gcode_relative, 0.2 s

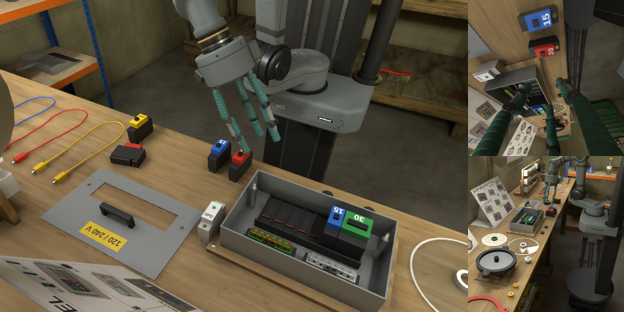R 426 16 982, 4 51 -86, -89 -38 -26, 62. Camera 933 198 1401, -68 -32 -66, -45 89 3

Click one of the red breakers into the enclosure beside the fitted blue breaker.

G91 G1 X-13.3 Y-41.0 Z-6.6 A0.1 B0.1 C-0.3 S61.7
